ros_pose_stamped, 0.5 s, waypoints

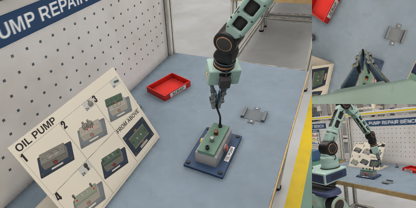R 481 -160 113, 20 -21 -96, -84 -53 -6, 5. Base. Camera 194 620 702, 47 -68 -57, -86 -50 -11
pose: {position: {x: 0.4813, y: -0.1599, z: 0.1133}, orientation: {x: 0.865, y: -0.481, z: 0.138, w: 0.042}}
gripper: {position: 0.0045}
base: {forward: 0.0000, left: 0.0000, turn_left: 0.000}

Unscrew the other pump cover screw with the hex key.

pose: {position: {x: 0.4774, y: -0.1608, z: 0.1112}, orientation: {x: 0.855, y: -0.498, z: 0.138, w: 0.044}}
gripper: {position: 0.0000}
